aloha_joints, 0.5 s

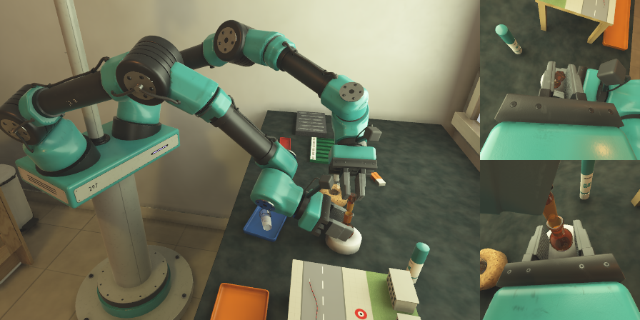R joints -16 68 76 14 -32 150, 871 -1 55, 92 25 -31, 26 -97 0, 43. L joints -10 66 46 36 46 101, 871 1 147, 35 -73 -58, -90 -43 -1, 18. Camera 963 -615 565, -45 73 -51, 85 53 1
[-0.178, 1.144, 0.800, 0.621, 0.806, 1.763, 0.20, -0.274, 1.181, 1.332, 0.239, -0.565, 2.624, 0.46]

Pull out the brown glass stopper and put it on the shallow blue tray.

[-0.176, 1.120, 0.826, 0.635, 0.802, 1.751, 0.11, -0.274, 1.181, 1.331, 0.240, -0.564, 2.623, 0.70]
